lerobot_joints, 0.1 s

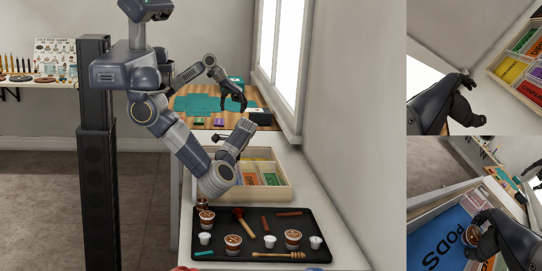R joints 16 50 -75 90 73 -73 -42, 359 87 830, 0 0 -100, -27 96 0, 56, tips 15 11 124, 24 82 125, 6 82 125, -10 40 66, -21 40 59. L joints 93 62 -58 106 77 -90 -15, 397 421 982, 0 0 -100, -97 26 0, 70, tips 15 -4 124, 24 -89 126, 6 -89 125, -10 -40 66, -21 -39 60. Torso joints 541. Base. Camera 211 -1525 1531, 3 94 -33, 100 -2 2
{"right_j1.pos": 15.8, "right_j2.pos": 49.6, "right_j3.pos": -74.9, "right_j4.pos": 90.5, "right_j5.pos": 73.1, "right_j6.pos": -73.3, "right_j7.pos": -41.9, "right_grip.pos": 58, "right_thumb_x.pos": 14.9, "right_thumb_y.pos": 11.3, "right_thumb_z.pos": 124.0, "right_index_x.pos": 24.1, "right_index_y.pos": 81.8, "right_index_z.pos": 125.2, "right_middle_x.pos": 6.1, "right_middle_y.pos": 82.2, "right_middle_z.pos": 125.5, "right_ring_x.pos": -10.1, "right_ring_y.pos": 40.4, "right_ring_z.pos": 65.7, "right_little_x.pos": -21.3, "right_little_y.pos": 39.7, "right_little_z.pos": 59.0, "left_j1.pos": 93.3, "left_j2.pos": 61.8, "left_j3.pos": -58.0, "left_j4.pos": 105.8, "left_j5.pos": 77.2, "left_j6.pos": -89.6, "left_j7.pos": -14.9, "left_grip.pos": 73, "left_thumb_x.pos": 15.0, "left_thumb_y.pos": -3.9, "left_thumb_z.pos": 124.5, "left_index_x.pos": 24.0, "left_index_y.pos": -89.3, "left_index_z.pos": 125.7, "left_middle_x.pos": 6.3, "left_middle_y.pos": -89.4, "left_middle_z.pos": 125.3, "left_ring_x.pos": -9.6, "left_ring_y.pos": -40.3, "left_ring_z.pos": 66.0, "left_little_x.pos": -21.4, "left_little_y.pos": -39.4, "left_little_z.pos": 59.5, "t1.pos": 541.2, "forward.pos": 0.0, "left.pos": 0.0, "turn_left.pos": 0.0}

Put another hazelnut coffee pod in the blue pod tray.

{"right_j1.pos": 15.2, "right_j2.pos": 51.9, "right_j3.pos": -72.7, "right_j4.pos": 92.3, "right_j5.pos": 74.6, "right_j6.pos": -75.8, "right_j7.pos": -39.5, "right_grip.pos": 58, "right_thumb_x.pos": 15.1, "right_thumb_y.pos": 12.0, "right_thumb_z.pos": 124.0, "right_index_x.pos": 24.0, "right_index_y.pos": 81.6, "right_index_z.pos": 125.2, "right_middle_x.pos": 6.1, "right_middle_y.pos": 82.3, "right_middle_z.pos": 125.4, "right_ring_x.pos": -10.1, "right_ring_y.pos": 40.4, "right_ring_z.pos": 65.8, "right_little_x.pos": -20.6, "right_little_y.pos": 38.7, "right_little_z.pos": 59.7, "left_j1.pos": 93.3, "left_j2.pos": 61.8, "left_j3.pos": -58.0, "left_j4.pos": 105.8, "left_j5.pos": 77.2, "left_j6.pos": -89.6, "left_j7.pos": -14.9, "left_grip.pos": 74, "left_thumb_x.pos": 15.1, "left_thumb_y.pos": -3.8, "left_thumb_z.pos": 124.4, "left_index_x.pos": 24.0, "left_index_y.pos": -89.5, "left_index_z.pos": 125.7, "left_middle_x.pos": 6.2, "left_middle_y.pos": -89.9, "left_middle_z.pos": 125.2, "left_ring_x.pos": -9.7, "left_ring_y.pos": -40.4, "left_ring_z.pos": 66.2, "left_little_x.pos": -21.2, "left_little_y.pos": -39.4, "left_little_z.pos": 59.5, "t1.pos": 541.3, "forward.pos": -0.2, "left.pos": 0.1, "turn_left.pos": 0.0}
